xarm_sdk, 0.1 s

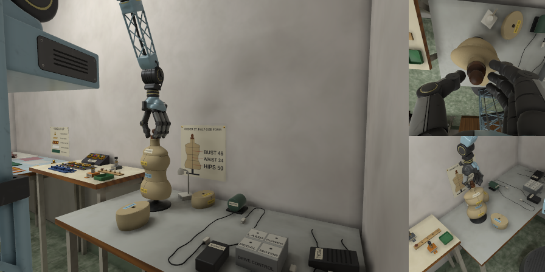R 691 1 362, -1 0 -100, -31 -95 0, 49, tips 0 -37 176, 30 34 178, 0 35 178, -30 34 178. Camera -273 -475 415, 97 23 -6, 23 -97 0
arm.set_servo_cartesian([690.6, 1.2, 362.4, 179.8, 0.4, -17.9])
arm.set_gripper_position(273)
arm.move_thumb(0.0, -37.4, 175.9)
arm.move_index(30.3, 34.2, 178.0)
arm.move_middle(0.0, 34.8, 178.4)
arm.move_ring(-30.3, 34.1, 178.0)

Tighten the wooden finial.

arm.set_servo_cartesian([690.7, -2.7, 362.3, 179.7, 0.4, 7.1])
arm.set_gripper_position(265)
arm.move_thumb(0.0, -36.4, 175.9)
arm.move_index(30.3, 34.4, 178.0)
arm.move_middle(0.0, 34.4, 177.6)
arm.move_ring(-30.3, 33.1, 178.4)
